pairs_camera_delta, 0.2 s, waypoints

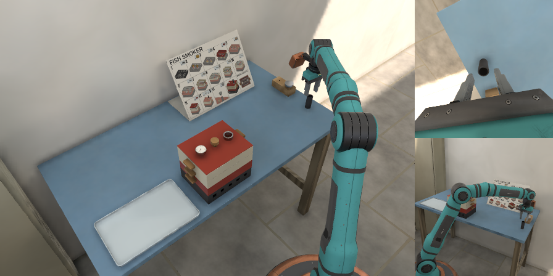R 486 -220 1636, 3 70 71, -86 38 -33, 46. Base. Camera 1933, -3 -70 -72

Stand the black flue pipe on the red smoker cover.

position x=+2 y=+18 z=+19 rotation rx=+0.5 ry=+0.2 rz=-0.2 | base forward=+0 left=+0 turn_left=+0.0
